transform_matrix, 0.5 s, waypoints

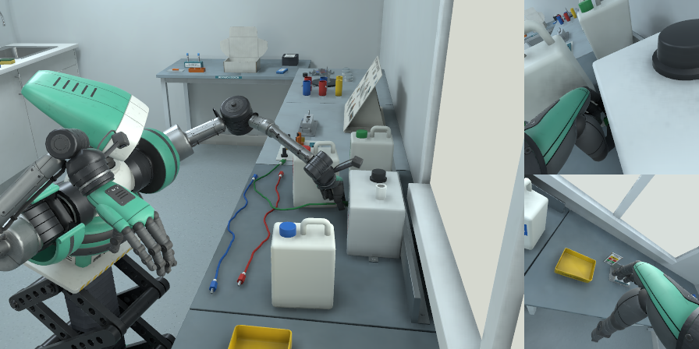R 479 -324 1130, 0 0 -100, 100 -1 0, 96, tips 15 -12 123, 21 106 124, 4 106 125, -13 107 122, -28 104 102. L 641 399 892, 30 8 -95, 27 -96 0, 2, tips 17 -36 105, 18 -59 108, 6 -45 62, -10 -43 56, -22 -41 51. Base. Camera 974 -882 1600, -39 82 -41, 91 41 -2
right matrix: 0.007 1.000 -0.001 0.479 1.000 -0.007 0.000 -0.324 0.000 -0.001 -1.000 1.130; gripper: 0.096; thumb: 0.015 -0.012 0.123; index: 0.021 0.106 0.124; middle: 0.004 0.106 0.125; ring: -0.013 0.107 0.122; little: -0.028 0.104 0.102
left matrix: 0.914 0.270 0.302 0.641 0.257 -0.963 0.082 0.399 0.313 0.002 -0.950 0.892; gripper: 0.002; thumb: 0.017 -0.036 0.105; index: 0.018 -0.059 0.108; middle: 0.006 -0.045 0.062; ring: -0.010 -0.043 0.056; little: -0.022 -0.041 0.051
base: 0.000 0.000 0.000

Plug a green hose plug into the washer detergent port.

right matrix: 0.007 1.000 -0.001 0.478 1.000 -0.007 0.001 -0.325 0.001 -0.001 -1.000 1.130
left matrix: 0.915 0.269 0.302 0.642 0.256 -0.963 0.084 0.399 0.313 0.000 -0.950 0.894; thumb: 0.017 -0.034 0.105; index: 0.019 -0.059 0.108; middle: 0.006 -0.044 0.063; little: -0.021 -0.041 0.051
base: -0.001 0.000 0.001
